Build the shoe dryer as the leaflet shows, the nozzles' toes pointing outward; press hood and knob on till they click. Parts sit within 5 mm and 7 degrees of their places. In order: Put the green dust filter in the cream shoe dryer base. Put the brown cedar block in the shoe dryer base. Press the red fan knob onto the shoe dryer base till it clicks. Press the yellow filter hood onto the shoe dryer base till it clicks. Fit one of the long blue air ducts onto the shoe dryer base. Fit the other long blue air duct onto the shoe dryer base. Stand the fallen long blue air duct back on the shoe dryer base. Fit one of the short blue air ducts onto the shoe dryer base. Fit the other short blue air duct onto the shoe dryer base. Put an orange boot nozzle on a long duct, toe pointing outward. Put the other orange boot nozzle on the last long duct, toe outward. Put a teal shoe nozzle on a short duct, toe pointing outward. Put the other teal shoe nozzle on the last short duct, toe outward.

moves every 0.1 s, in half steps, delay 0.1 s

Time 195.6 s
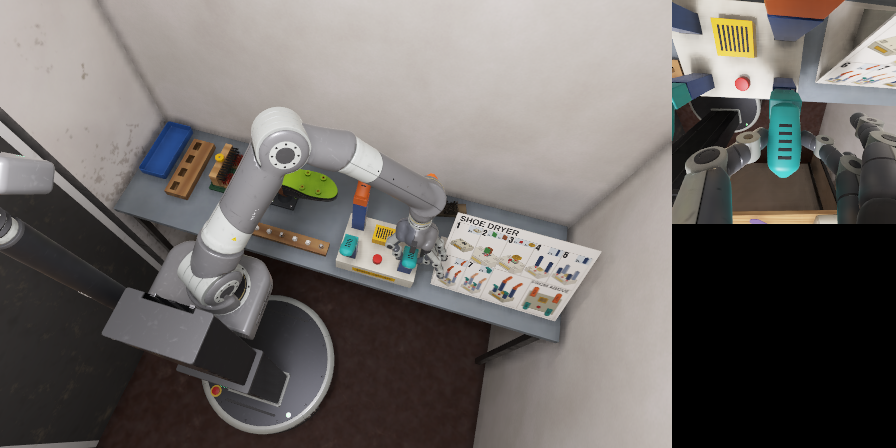C563 R551780365500598483596495471037t500469675i530595676m500529678r470595676e471654375

R498518500
R500520500
R500518500
R500516500502500498500
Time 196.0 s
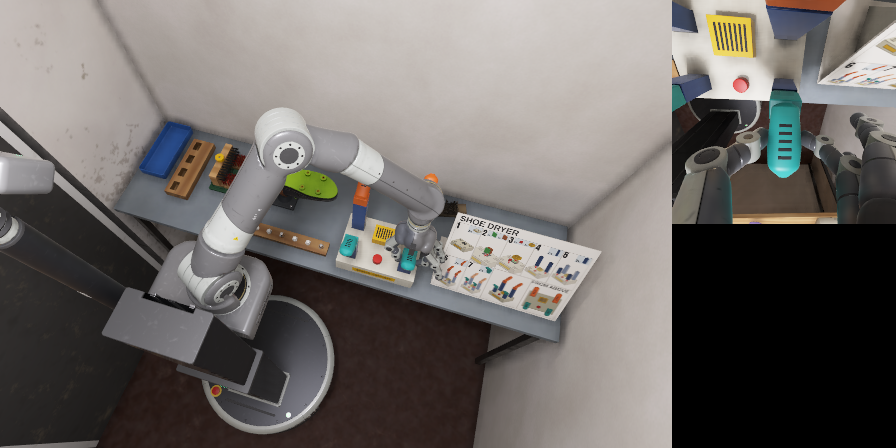C563 R551784365500598483596495471037t500469675i530595676m500529678r470595676e473655375

hold
R500502498
hold
hold
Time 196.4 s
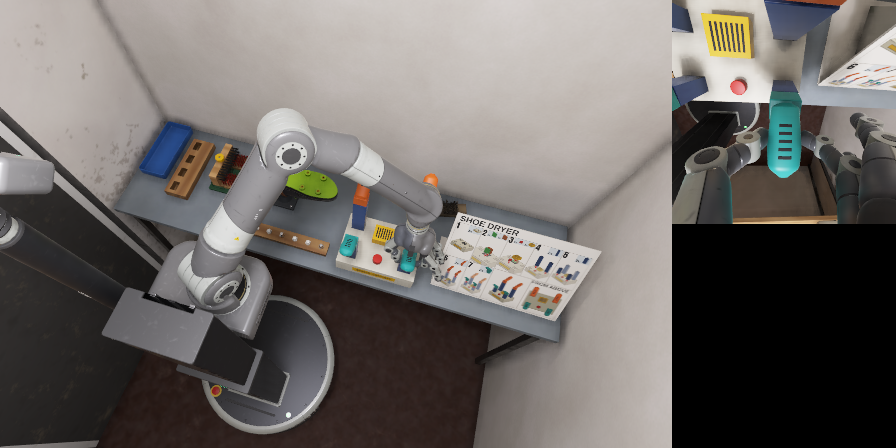C563 R551786365501599483596495471037t500469675i530595676m500529678r470595676e474656376

R500498500t500522492m500465486
Rt500508498m500487497
R500498500t500499500m500501500
Rt500498500m500502500
Rt500497500m500502500
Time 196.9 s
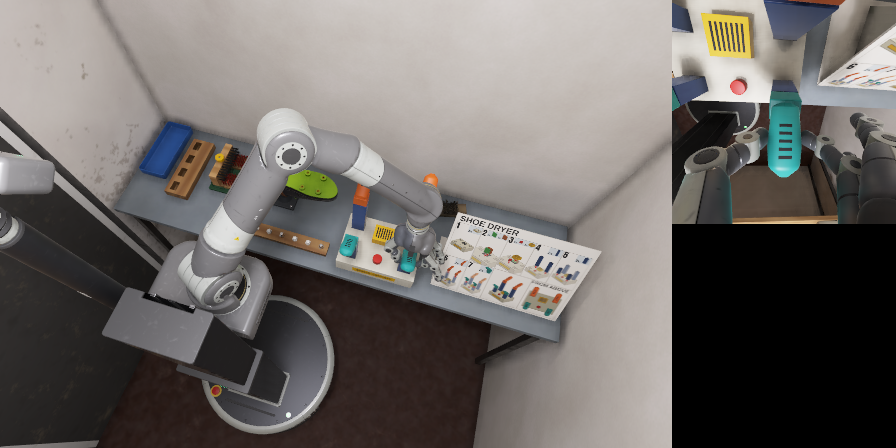C563 R551786365501599483596495471040t500468675i530595676m500532678r470595676e473656376

Rt500496500m500503500
Rt500493500i500514492m500505500r500514492
Ri500517491r500520489
R500486500i500517490r500520488
